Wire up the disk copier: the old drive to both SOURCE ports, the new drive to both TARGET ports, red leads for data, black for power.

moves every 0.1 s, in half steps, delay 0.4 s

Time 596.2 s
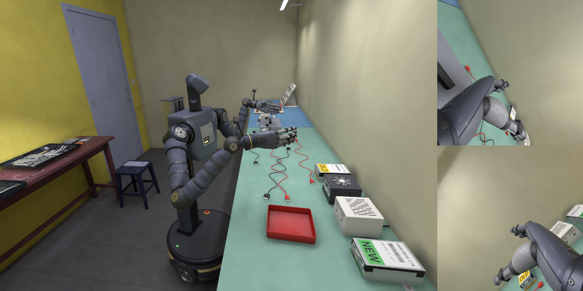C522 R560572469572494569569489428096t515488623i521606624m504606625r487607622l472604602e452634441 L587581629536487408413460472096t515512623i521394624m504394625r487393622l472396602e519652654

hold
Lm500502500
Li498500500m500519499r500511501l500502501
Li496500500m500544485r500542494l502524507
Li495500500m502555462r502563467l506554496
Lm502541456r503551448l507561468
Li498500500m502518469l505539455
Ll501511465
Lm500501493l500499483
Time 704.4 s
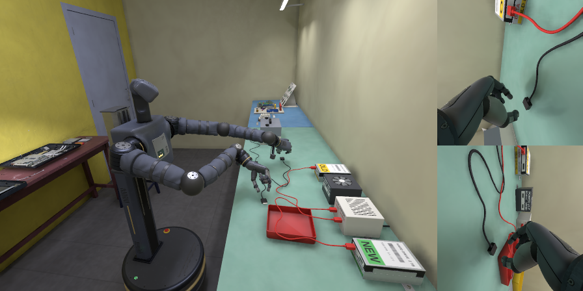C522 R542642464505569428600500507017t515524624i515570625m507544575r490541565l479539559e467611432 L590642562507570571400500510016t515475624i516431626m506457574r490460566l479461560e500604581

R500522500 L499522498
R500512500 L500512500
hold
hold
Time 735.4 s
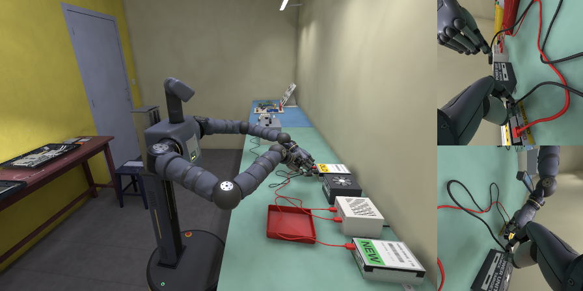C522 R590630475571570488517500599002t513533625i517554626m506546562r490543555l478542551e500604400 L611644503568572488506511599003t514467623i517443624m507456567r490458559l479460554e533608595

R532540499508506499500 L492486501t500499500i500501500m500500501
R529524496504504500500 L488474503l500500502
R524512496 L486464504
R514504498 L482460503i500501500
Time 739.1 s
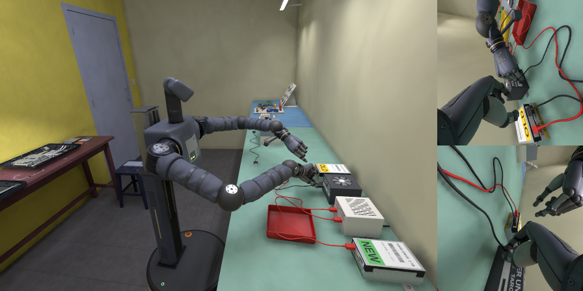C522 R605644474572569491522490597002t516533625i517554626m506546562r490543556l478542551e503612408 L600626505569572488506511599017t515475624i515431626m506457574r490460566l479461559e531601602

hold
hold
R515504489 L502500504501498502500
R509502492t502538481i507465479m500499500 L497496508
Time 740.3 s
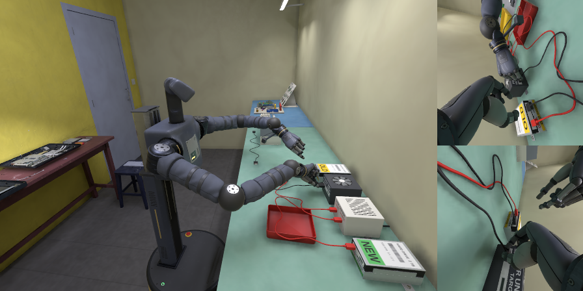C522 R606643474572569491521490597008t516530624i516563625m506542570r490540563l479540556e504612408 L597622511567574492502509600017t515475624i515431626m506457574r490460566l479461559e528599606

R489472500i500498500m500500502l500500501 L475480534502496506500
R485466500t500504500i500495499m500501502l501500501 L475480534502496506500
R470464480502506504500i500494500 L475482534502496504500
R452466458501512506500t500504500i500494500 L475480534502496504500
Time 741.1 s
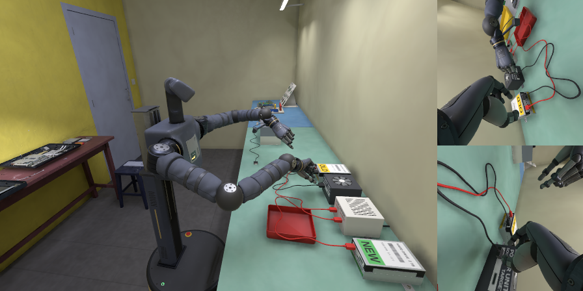C522 R600635471570570489525490596012t515527624i515566626m507543574r490540566l479539559e502608404 L587614525563578498495507600017t515475624i515431626m506457574r490460566l479461559e520593617

R427462431501512508500t499503500i500494500 L475480534502496506500
R427460431501512508500t500504500i500495500 L475480534502496506500
R427460431499512509500t500504500i501494499e432466448 L475480534502496504500
R425460432499510509500t500504500 L475482534502496504500
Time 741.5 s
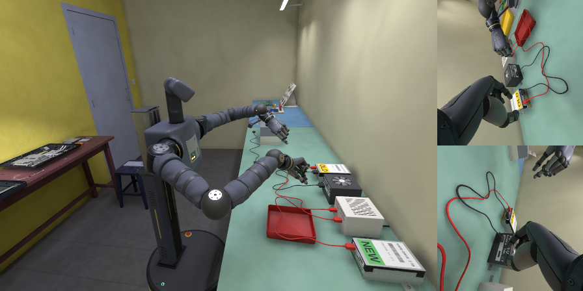C522 R584627457565574482535492593005t515531624i516559626m507544574r490540566l479539559e491605390 L582609533561580501491506599017t515475624i515431626m506457574r490460566l479461559e514591622

R425460432501510508500t500504500i500497500 L475482534502496504500
R427462431501512508500t500504500 L475480534502496504500
R427460431499512507500t500504500i500499500 L475480534502494504500
R427460431499510507500t500504500 L475482534502494506500
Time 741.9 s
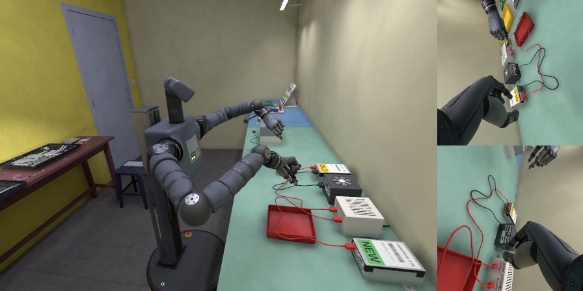C522 R568619442559577477544493590000t515535624i517552625m507544574r490540566l479539559e477599378 L576605540558581504488504599017t515475624i515431626m506457574r490460566l479461559e508589626

R427460431501510508500t500505500 L475480534502496506500
R427460431501512508500t501509497i502490497r500500499 L477482534502496504500
R427460431501512508500t501504498i501494498m500500497r500500497l500500497 L480484530502496504500
R428460433501510506500t501504498 L482486525
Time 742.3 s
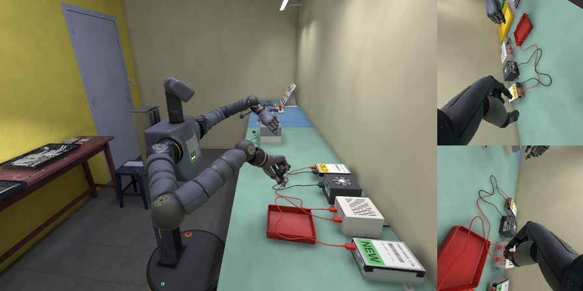C522 R552611427553580472551495586000t515539624i517552626m507544574r490540566l479539559e460594370 L571601548556583506484503599017t515475624i515431626m506457574r490460566l479461559e502588630

R431462436501510506500t500504499i500498499m500500497r500500497 L485488521501498502500
R437466440499510507500r500501499 L488490518501498502500
R452474453501508506500t500505499i500501500m499500500r500501500l500500501 L490492513501498502500
R467482468500506504500t500504499m500500501r500500501 L495496509501498502500
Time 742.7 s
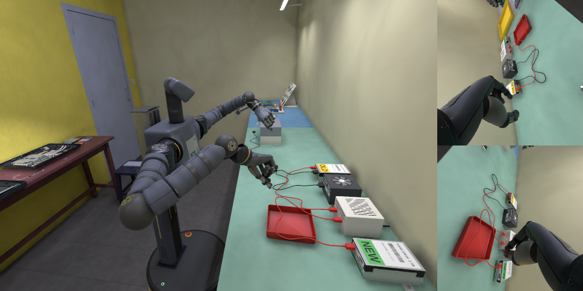C522 R536602412547583469559497581000t515539625i517549625m507544572r490540564l479540558e441590366 L566598555553584509481501598017t515475624i515431626m506457574r490460566l479461559e496587633

R484492483i500502500m500500502r500500502l500500502 L498498505
Rm500500502
Rm500500502
Rr500500501l500500501
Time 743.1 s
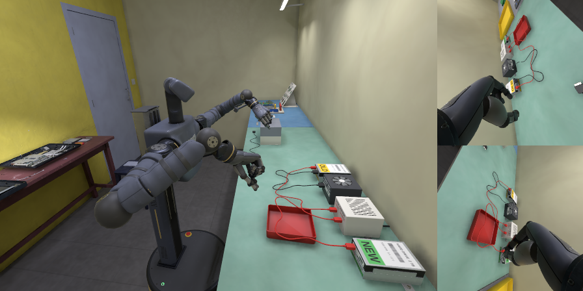C522 R523595401542584466564499577000t515538625i517549625m506544571r490541563l479540557e426587366 L563596558552585510480501598017t515475624i515431626m506457574r490460566l479461559e493587634

hold
hold
B500500494
Rt500503499 B500500483
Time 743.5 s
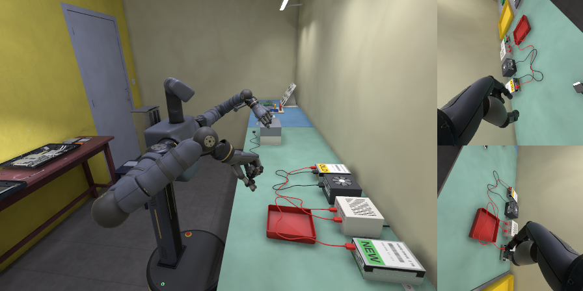C522 R522595399541585466564500577000t515538625i517549625m506544573r490540565l479539558e424587366 L563595559552585510480501598017t515475624i515431626m506457574r490460566l479461559e492587634

B500500468
R497500497 L500500496 B500500455
Rt500504499 B500500445
B500500437
R499498498 L499500498 B500500430
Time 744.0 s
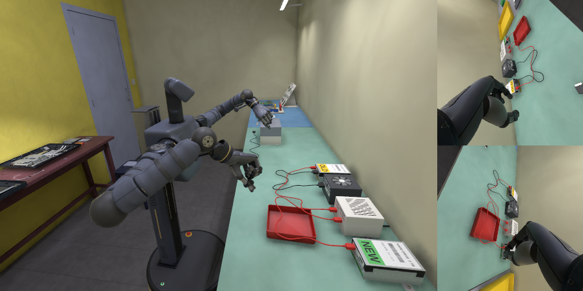C522 R518595397540585464567500575000t515538625i517549625m506544573r490540565l478539559e418587367 L565596555552585508483501599017t515475624i515431626m506457574r490460566l479461559e498587631

B500500426
R497500499 B500500425
B500500426
Rt500503499 B500500429
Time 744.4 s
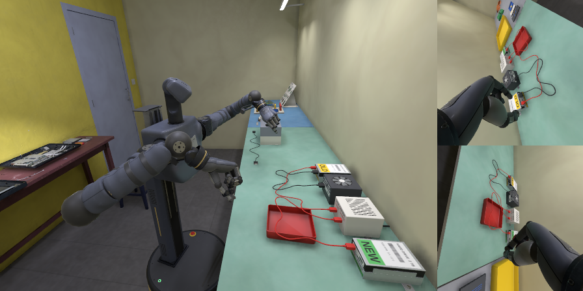C522 R501595385534585459577500564000t514538625i517549625m506544573r490540565l478539559e399587370 L570596534553585501498501600017t515475624i515431626m506457574r490460566l479461559e514587621

B500500435
B500500444
R503500501t500504499 B500500455
L501500502 B500500467
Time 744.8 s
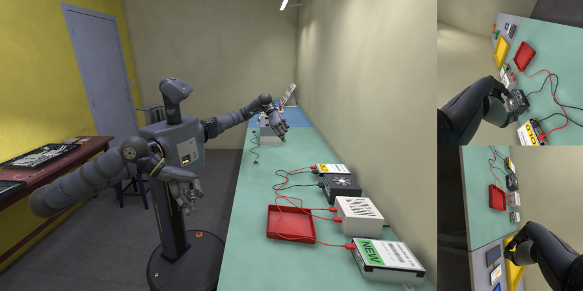C522 R468595371523585452590500543000t514538625i517549625m506544573r490540565l478539559e362587384 L573596498551585488523501597017t515475624i515431626m506457574r490460566l479461559e543587594

L502500504 B500500479
R503500501
Rt500503499 L502500504 B494500499
R503498501 B483500502
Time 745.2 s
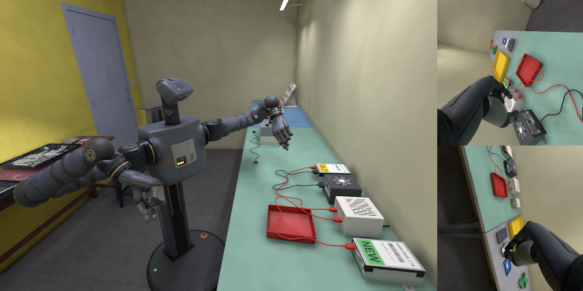C522 R447595367515585449596500529000t514538625i517549625m506544573r490540565l478539559e348587394 L570596478549585480537500593017t515475624i515431626m506457574r490460566l479461559e552587580

B472500501
B463500501
Rt500504499r500500499 B454500500
R498500501 L498498501 B446500500
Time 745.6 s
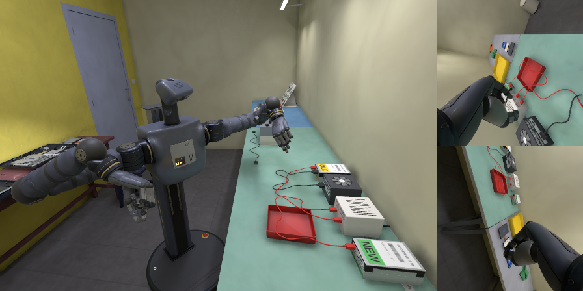C522 R442595367513585449597500525000t514538625i517549625m506544573r490540565l478539559e343587397 L569596473548585479540500592017t515475624i515431626m506457574r490460566l479461559e554587576

Rm500500499 B440500500
Rl500500499 B436500501
B434500501
B433500500
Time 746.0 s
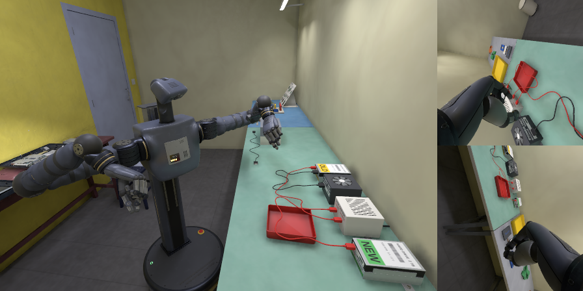C522 R433595379513585448597500525000t514538625i517549625m506544573r490540565l478539559e334587408 L558596485548585479540501592017t515475624i515431626m506457574r490460566l479461559e544587588

B434500500
Rt500503499i500502500l501500500 B437500500
B443500501
B450500500
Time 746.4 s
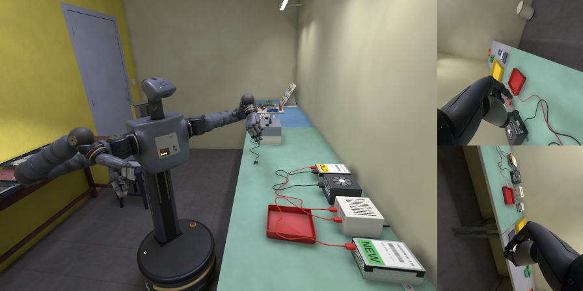C522 R415595400514585448597500526000t514538625i517549625m506544572r490540565l478539558e316587429 L541595507548585478540501592017t515475624i515431626m506457574r490460566l479461559e526587609

Rt500504499 B457500500
Ri500501500 B466500500
B477500500
Ri500502500 B488500500
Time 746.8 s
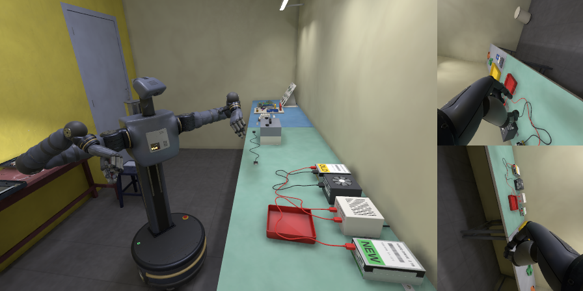C522 R397595421514584448597500526000t514538625i517549625m506544572r490540565l479540558e298587450 L522595528548585478540501592017t515475624i515431626m506457574r490460566l479461559e508587630

Rt500503499 B497500503
B500500510
B501500520
L500500504 B500500530
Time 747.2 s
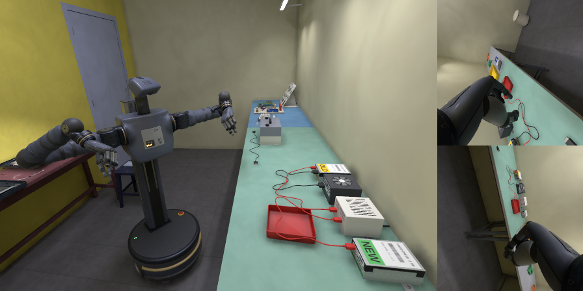C522 R386594433514584448597500526000t514538625i517549625m506544572r490540565l479540558e288587462 L512595540548585478540501592017t515475624i515431626m506457574r490460566l479461559e498587642

R502498504t500504499i500501500 B500500540
B500500549
B500500557
L501500502 B500500564
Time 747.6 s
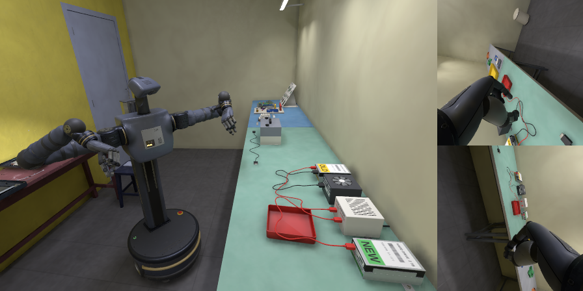C522 R391595433515585449596500528000t514538625i518549625m506544572r490540565l479540558e291587460 L513596543549585480537500593017t515475624i515431626m506457574r490460566l479461559e496587646

R501498502 B500500570
Ri500502500 B500500574
B500500577
R500500500t500503499 B500500580
